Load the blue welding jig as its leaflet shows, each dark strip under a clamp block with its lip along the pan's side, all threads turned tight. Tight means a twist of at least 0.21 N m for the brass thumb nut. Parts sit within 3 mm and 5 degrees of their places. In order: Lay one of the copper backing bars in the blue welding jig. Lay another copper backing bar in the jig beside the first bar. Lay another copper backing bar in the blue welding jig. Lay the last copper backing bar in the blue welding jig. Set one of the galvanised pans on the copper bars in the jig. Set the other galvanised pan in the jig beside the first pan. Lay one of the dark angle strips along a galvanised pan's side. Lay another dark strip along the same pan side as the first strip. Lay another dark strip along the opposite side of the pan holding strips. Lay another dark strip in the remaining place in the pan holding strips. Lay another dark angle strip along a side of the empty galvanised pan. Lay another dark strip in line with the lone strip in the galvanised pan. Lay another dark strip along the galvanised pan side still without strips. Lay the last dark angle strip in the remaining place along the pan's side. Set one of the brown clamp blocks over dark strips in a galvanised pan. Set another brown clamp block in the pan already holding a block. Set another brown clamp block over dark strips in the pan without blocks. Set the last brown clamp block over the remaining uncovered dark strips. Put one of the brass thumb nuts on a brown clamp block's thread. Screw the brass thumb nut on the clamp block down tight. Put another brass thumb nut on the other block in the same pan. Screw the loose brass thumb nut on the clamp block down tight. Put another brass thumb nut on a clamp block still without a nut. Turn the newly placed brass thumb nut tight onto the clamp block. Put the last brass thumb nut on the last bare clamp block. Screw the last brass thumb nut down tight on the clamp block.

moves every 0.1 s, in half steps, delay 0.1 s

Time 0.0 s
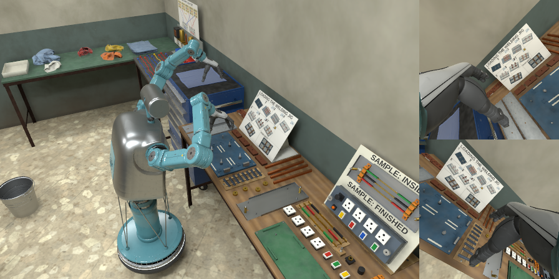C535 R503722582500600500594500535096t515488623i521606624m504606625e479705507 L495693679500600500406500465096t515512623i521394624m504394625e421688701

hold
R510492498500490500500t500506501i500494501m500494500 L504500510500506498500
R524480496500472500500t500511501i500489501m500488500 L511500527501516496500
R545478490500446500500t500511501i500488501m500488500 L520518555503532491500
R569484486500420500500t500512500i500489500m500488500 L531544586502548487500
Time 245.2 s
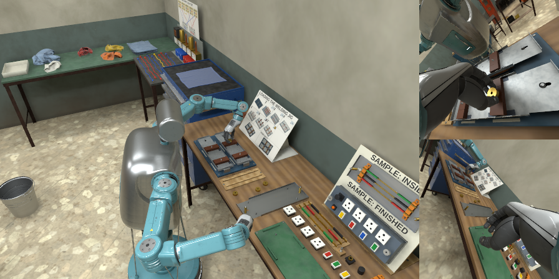C535 R523753445512597523542474587022t515529624i522565625m504565625e441729406 L519785649501600499582500557017t515470624i525438625m505438625e474726659

L498500498502580502500
L498500498502544500500
hold
hold
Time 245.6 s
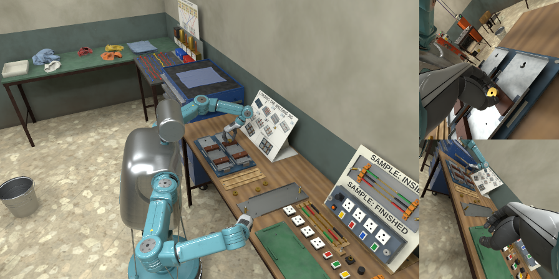C535 R523753445512597523542474587022t515529624i522565625m504565625e441729406 L519785649500600499599500514017t515470624i525438625m505439625e477726657

L498498500502494500500t501472489i497515495m501511495e500492500
L498496500502488500500t500488497i498506498m501505498
L498496500502476500500t500501500i500499500m499500500
L498498500502460500500m499499500
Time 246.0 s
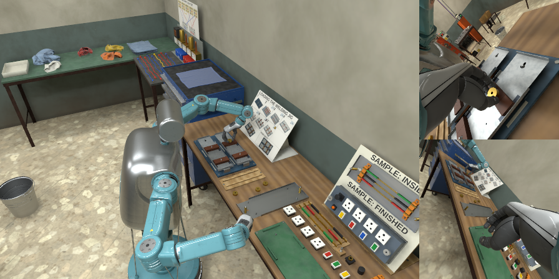C535 R523753444512597523542474587022t515529624i522565625m504565625e441729406 L519785649500600499598501520018t515471625i525438626m505438625e477725657

L500498500502430500500t501501500i500498500m499499500
L500500500502402500500t501501500i500498500m500498500e465508530
L498500502500390500500t501503500i500496500m500495500
L498500502500388498500t501504500i499495500m501494500e430502551
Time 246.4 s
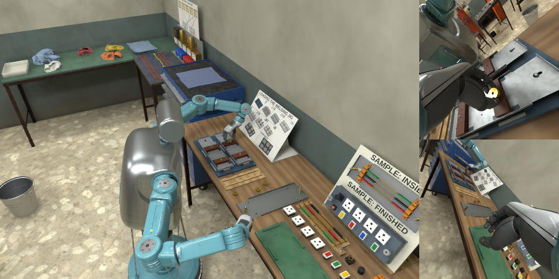C535 R523753444512597523542474587022t515529624i522565625m504565625e441729406 L519785649500600500573500569024t514475625i525435626m504436625e470727662

L498500502500388498500t501503499
L500498500500388500500t500501500m502498500e405498549
L500498500500388500500t500499500m501499500
L500500500500388498500
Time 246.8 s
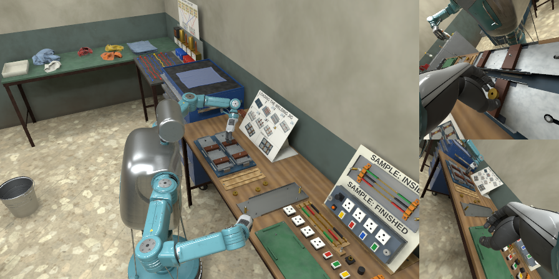C535 R523753444512597523542474587022t515529624i522565625m504565625e441729406 L519785649499600501501499600032t515477624i524430626m506431625e451727672

L498500502500386498500
L498498500500388498500
L500498498500398498500
L500500498499410496500
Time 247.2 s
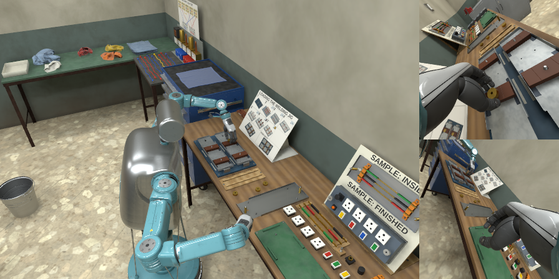C535 R523753444512597523542474587022t515529624i522565625m504565625e441729406 L519785649498600501428498570031t516476625i524430626m506430625e433729676

L500500498499414496500
L500500498500414498500
L502498498498414500500
L500500500498410500500e514490502
